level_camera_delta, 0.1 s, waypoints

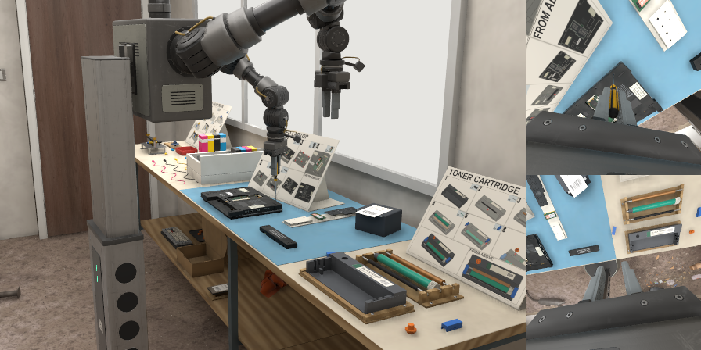R 194 216 1612, 0 100 0, 48 0 -88, 30. L 49 503 2096, 0 100 0, -48 0 -88, 14. Base. Camera 1457, 0 24 97, 100 0 0

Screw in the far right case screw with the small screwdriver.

R501500500499501501500 L502502502500585500486 B500500499
